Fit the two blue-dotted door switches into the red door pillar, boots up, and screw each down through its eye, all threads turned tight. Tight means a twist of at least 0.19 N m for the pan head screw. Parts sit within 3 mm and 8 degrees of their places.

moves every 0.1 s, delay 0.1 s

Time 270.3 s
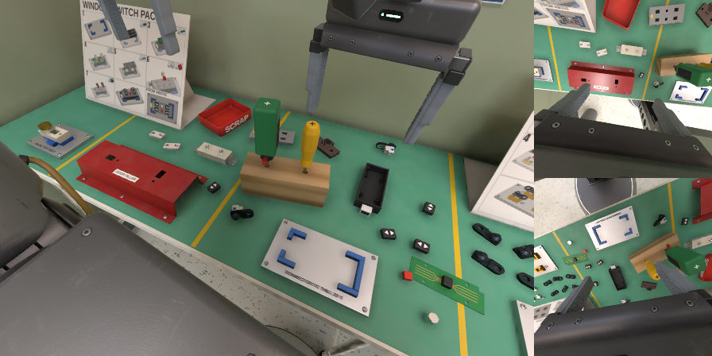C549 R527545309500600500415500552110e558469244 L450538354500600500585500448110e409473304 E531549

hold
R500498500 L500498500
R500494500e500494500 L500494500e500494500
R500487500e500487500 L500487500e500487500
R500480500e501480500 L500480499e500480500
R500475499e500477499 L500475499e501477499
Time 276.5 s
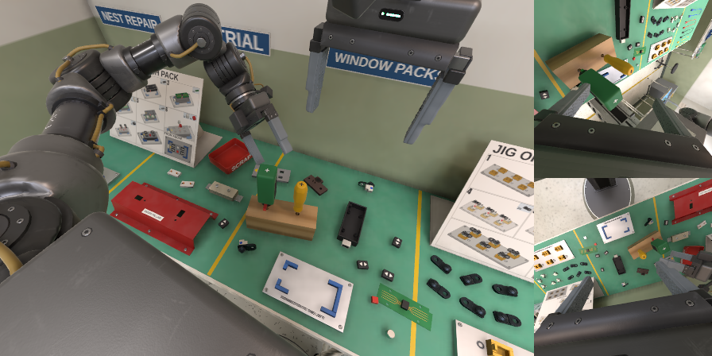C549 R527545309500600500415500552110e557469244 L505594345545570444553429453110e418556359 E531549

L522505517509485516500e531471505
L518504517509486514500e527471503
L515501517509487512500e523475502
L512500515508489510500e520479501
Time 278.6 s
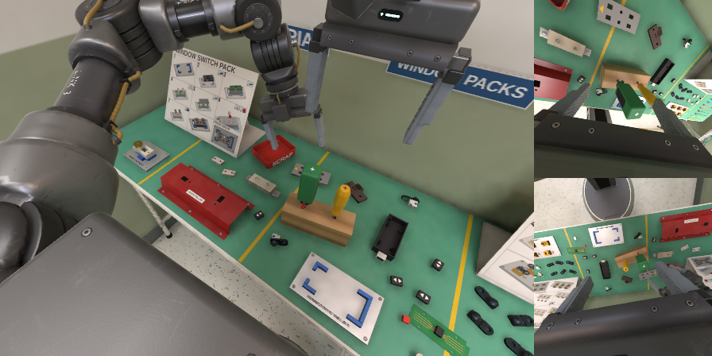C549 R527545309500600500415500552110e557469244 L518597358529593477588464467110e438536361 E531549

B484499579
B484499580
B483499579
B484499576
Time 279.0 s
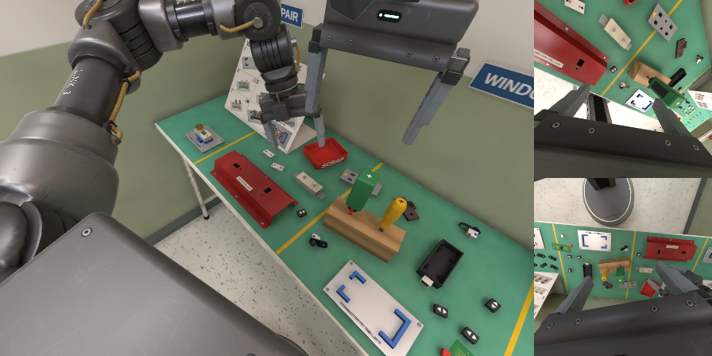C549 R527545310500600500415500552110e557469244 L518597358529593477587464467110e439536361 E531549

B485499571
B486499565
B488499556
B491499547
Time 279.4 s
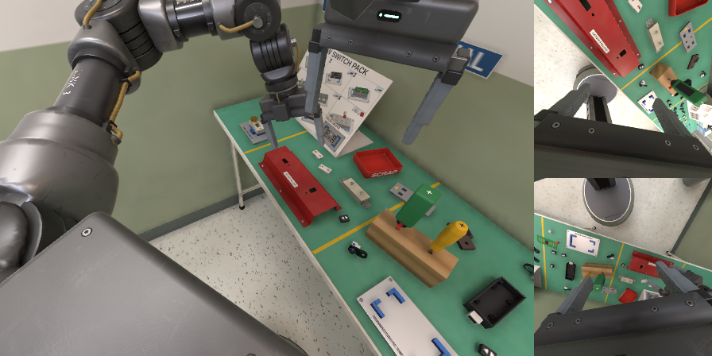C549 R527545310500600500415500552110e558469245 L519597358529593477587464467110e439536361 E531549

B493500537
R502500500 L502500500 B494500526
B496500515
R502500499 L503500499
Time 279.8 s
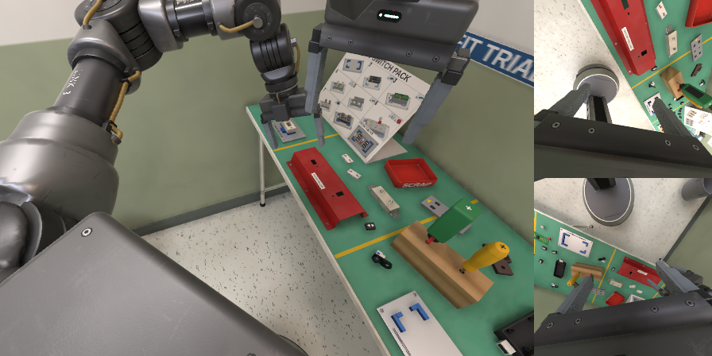C549 R527545310500600500415500552110e558469245 L519597358529593477587464467110e439536361 E531549

hold
hold
R501500500
hold
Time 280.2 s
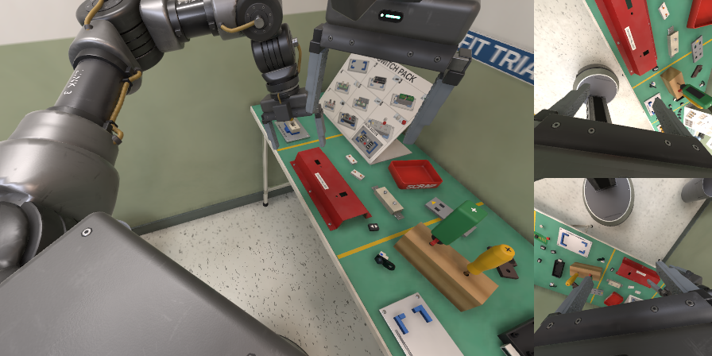C549 R527545309500600500415500552110e557469245 L519597357529593477587464467110e439536361 E531549

hold
E493501
E471503
E439506
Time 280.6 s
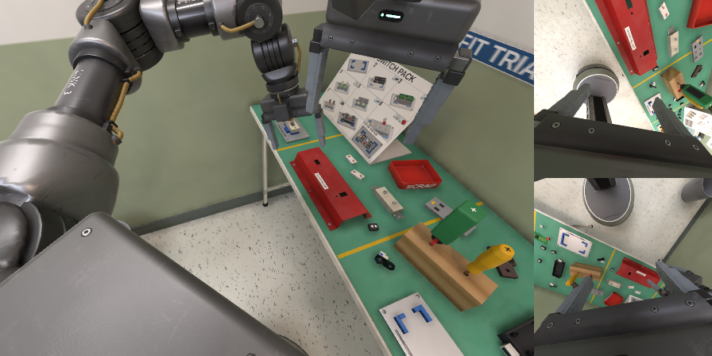C549 R527545310500600500414500552110e558469245 L518597358529593477588464468110e439536361 E531549

E407510
E388512
E388512
E407510
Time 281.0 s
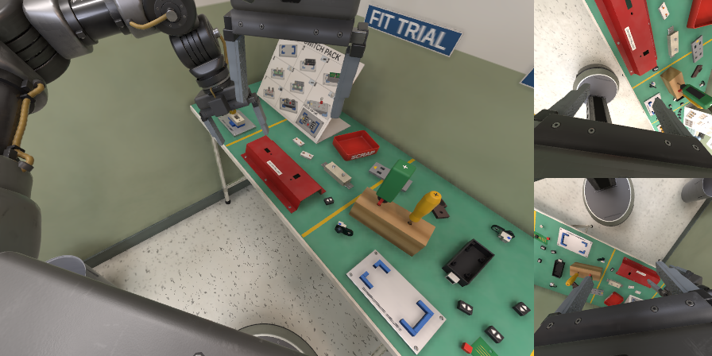C551 R500544315500600500402500522110e550469263 L477596358535593487593464497110e400535336 E513551

E441506
hold
R500500500
hold
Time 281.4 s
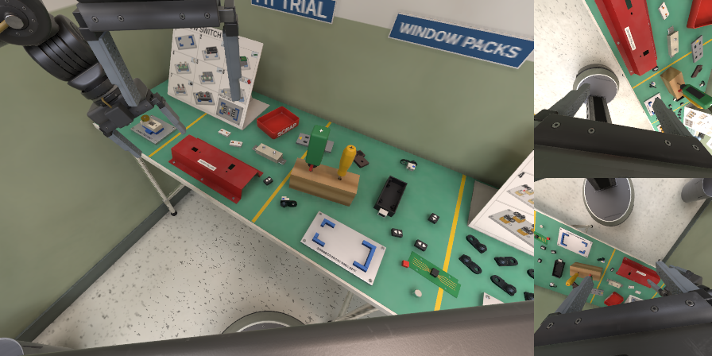C553 R474544311500600500400500490110e537468278 L438595345537593499590464526110e372534300 E494553

hold
hold
hold
R505512504501501500500 L494499499503505503500e501491498
R511525509502502500460 L487498498506511507500e501480495
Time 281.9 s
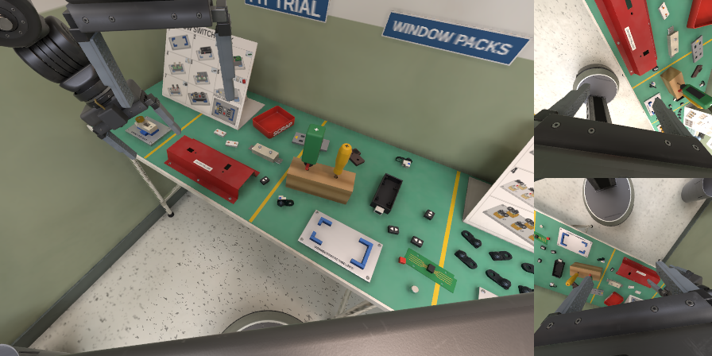C553 R473544311500600500401500489110e537468278 L437595344537593499589464527110e371534299 E494553

R519541515503503500460 L480496498508514509500e499475491
R525551519503503500460 L476495497508515509500e497475488
R528557521503503501460 L473494496507513508500e495477486
R527559521503502501460 L472494496506511507500e494478484
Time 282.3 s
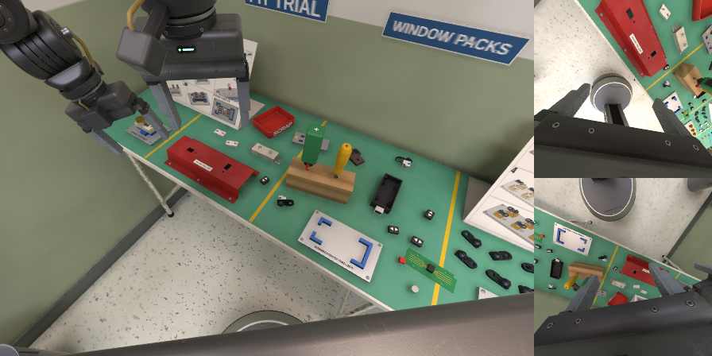C553 R480561317500600504400501493080e540471286 L429594343527596503596473506110e371526295 E494553

R527559521503502500462 L472494496505510507500e494479484
R527561521502502500500 L473494496505510506500e495481484
R527560521502502500500 L474494496505509506500e494484484
R528561521502502500500 L474495496505509506500e494486484
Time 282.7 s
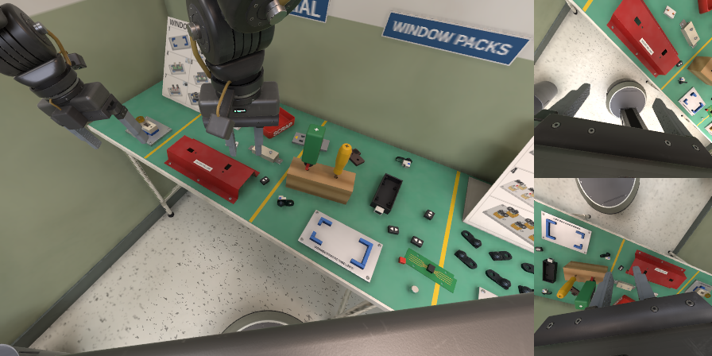C553 R491584325500600507400500496035e543478299 L418592342519598507598481491110e368518289 E494553

R527560520502502500500 L474494497505509506500e494486484
R526560520502502500500e508541540 L475494497505509506500e494489485
R525561520503502500500e513550544 L475494496505510506500
R525562520503502500500e517557544 L476495497505511507500
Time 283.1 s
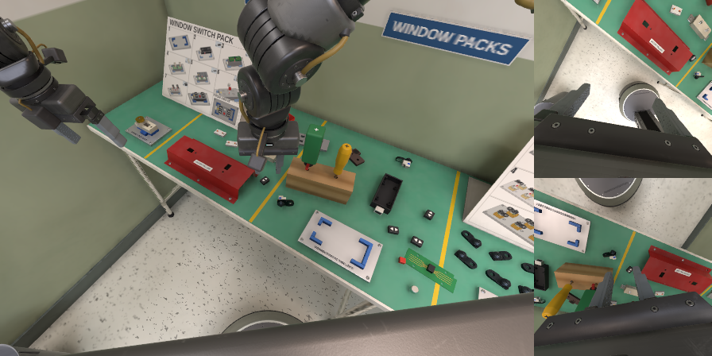C553 R501608333500600509400500499035e545491313 L408590341513598512597490478110e365513283 E494553

R522562519503502500500e518561540 L479495498506512508500
R519560517503503500500e514559532 L482496499506512508500
R514551513503503500500e509550523 L487497499506510507500
R509538509e510543517 L491498499504507505500
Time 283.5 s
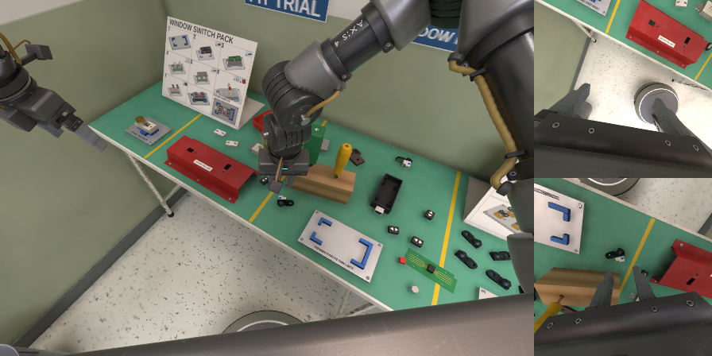C553 R509631340501599512400500502035e551514329 L400588340506598518593502463110e362512277 E494553

R504522505502501500500 L496499499503504503500
L499499499501502501500
hold
hold
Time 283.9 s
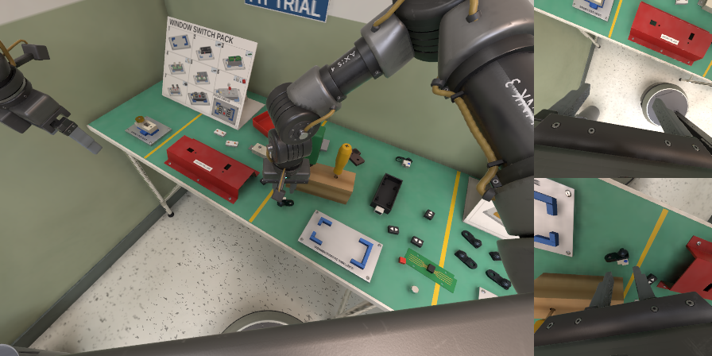C553 R511639342501599514400500503035e553526333 L399587340503598521591506458110e361512276 E494553

hold
R500500500
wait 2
R500507500
R500514501
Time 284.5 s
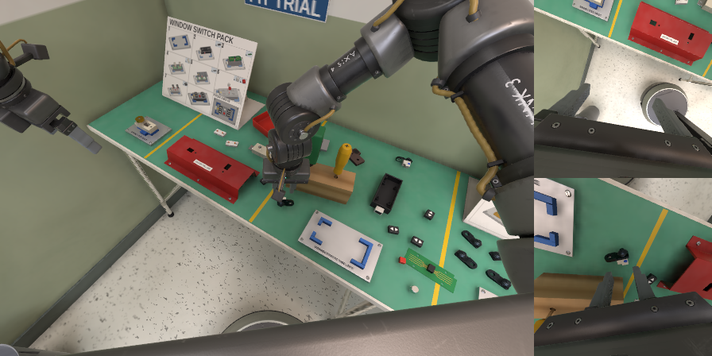C553 R511639342501599514400500503035e553526333 L399587340503598521591506458110e361512276 E494553

R500520502
R500521503500500501500
R500519502
R501516501
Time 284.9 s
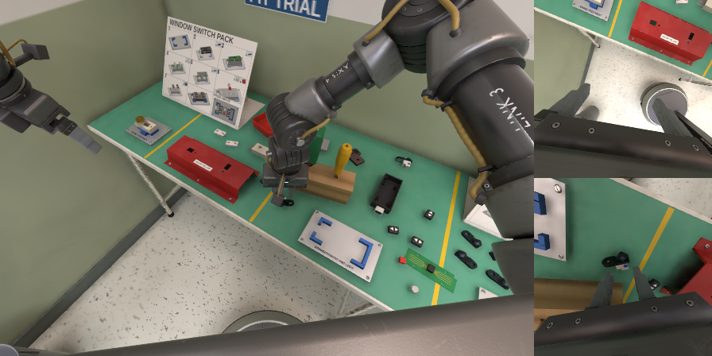C553 R511646343500599514400500503035e553531335 L399587340503598521591506458110e361512276 E494553

R500512501
R500509501 L500500500
R500505501
hold
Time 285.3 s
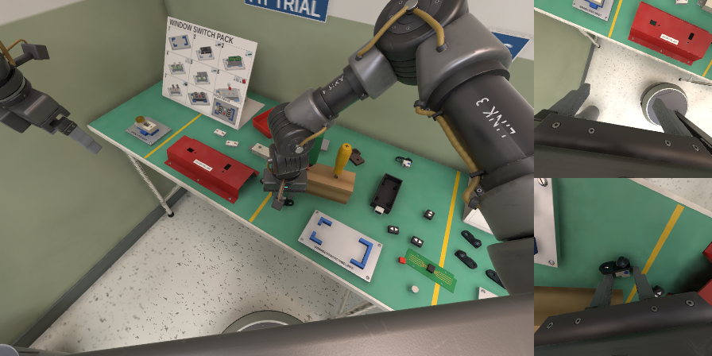C553 R511651343500599514400499503035e552536336 L399587340503598521591506458110e361512276 E494553

hold
R500500500500500500477
hold
hold
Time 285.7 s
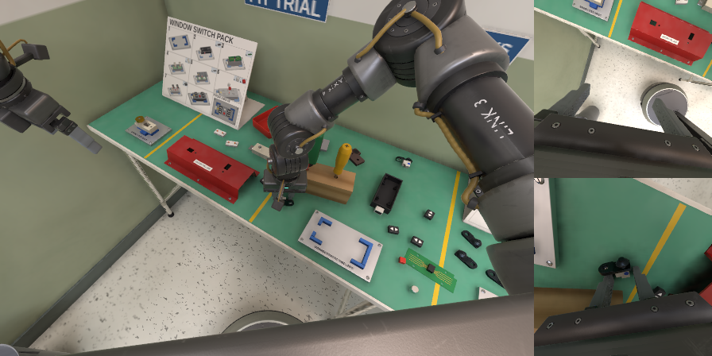C553 R511652343500599514400499503034e552536336 L399587340503598521591506458110e361512276 E494553

hold
hold
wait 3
R500489499500501500500 L500500500500501500500
R500478498499502500500 L501500500501503501500
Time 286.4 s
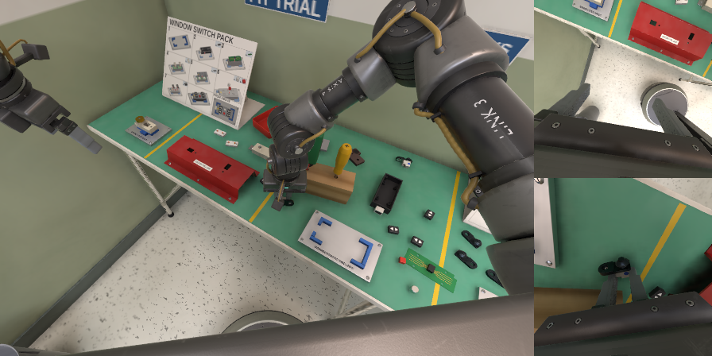C553 R511652343500599514400499503021e552536336 L399587340503598521591506458110e361512276 E494553

R498468497498505501500 L503499501505509501500
R496464494496509502500 L507498502509517502460
R492462494495513503500 L514496504513526503460
R488463495493517504500 L521495507516532504460
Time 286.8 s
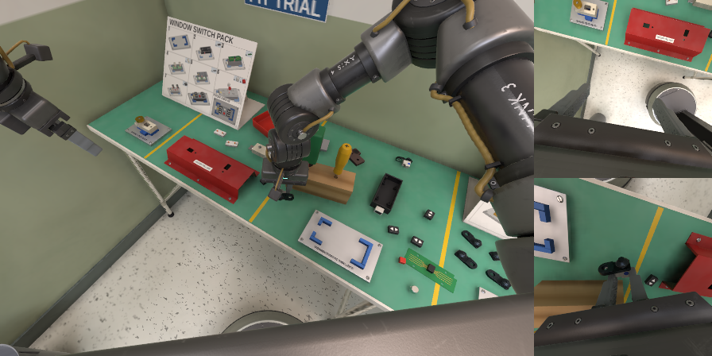C553 R510639342499599511401498512021e555528334 L400587341505596528583512445104e360513274 E494553

R484463499492519505500 L530493509518536505460e493506492
R480463504492519505500 L538493510518537505460e495505496
R476462509492520506500 L547492512519537505465e499505503
R474462512492520505500 L552492512519537504500e501507508
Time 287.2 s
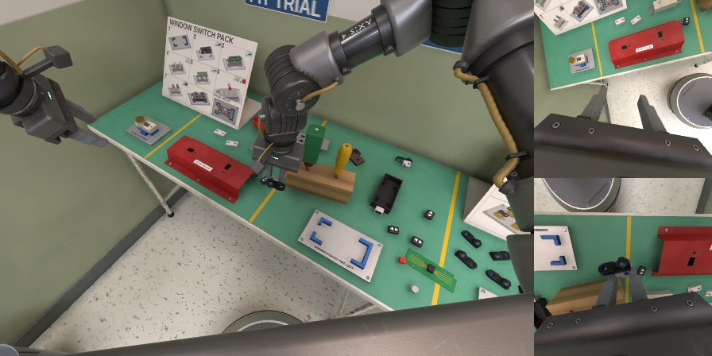C553 R503625342494600502407494536021e558520332 L413585344517588545547533418047e357515271 E494553

R473464516492520505500 L555493513519537504500e505508514
R473466519492519505500 L558494513518537504500e508508519
R473468521492519505500 L561497514518538504500e511510524
R474471523493519505500 L561499514519538504500e514512527
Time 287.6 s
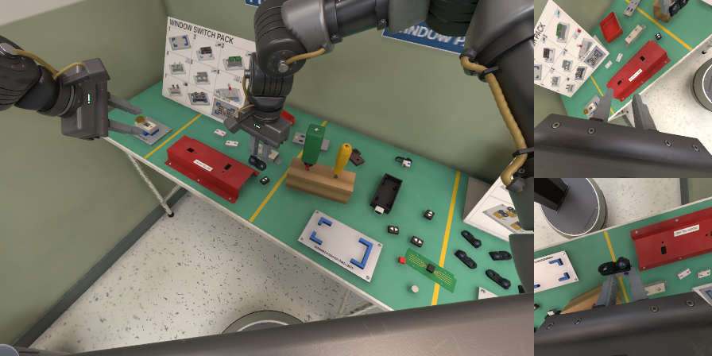C553 R493611348487599493421494561021e556517331 L434582349536577552503555416033e359518276 E494553

R476475523493520505500 L560503514519538504500
R479479524493520506500 L557506514519537504500
R483485522493519505500 L552510513518536504500
R487489521493518505500 L547514513517535504500
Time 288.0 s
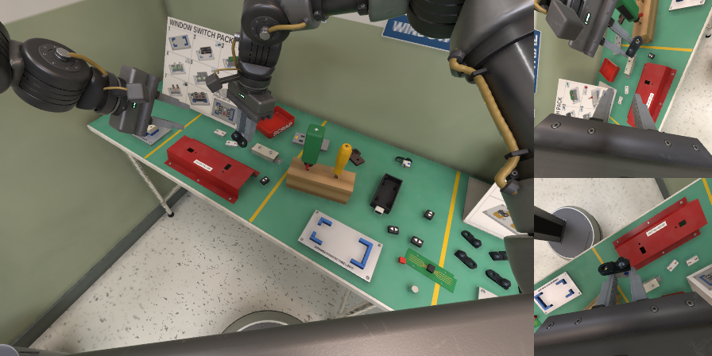C553 R484601357478597488440496580021e552517330 L457584354557568546462572442033e365523287 E494553

R492494516494514504500 L538516511514528503500e518516525
R496497511496510503500 L528515509510520502500
L516510505506511501500
R500499501500502501500
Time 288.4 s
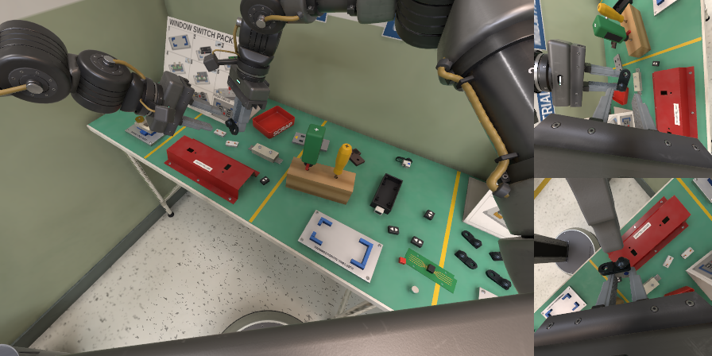C553 R481599363471595486455500589021e550520331 L470589358569564535443577471033e372529297 E494553

hold
hold
hold
hold
